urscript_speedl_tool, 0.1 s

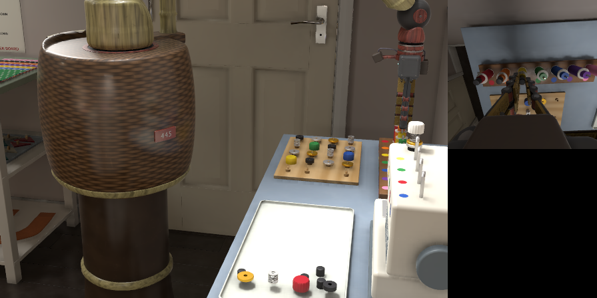R 475 481 1558, 0 100 0, -24 0 -97, 13. Base. Camera 608, 0 34 94, 100 1 0

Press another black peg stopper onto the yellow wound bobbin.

speedl(in_tool([0.002, 0.000, 0.019, 0.00, 0.00, 0.00]), a=5)
rq_move(255)
set_base([0.000, 0.000, 0.00])
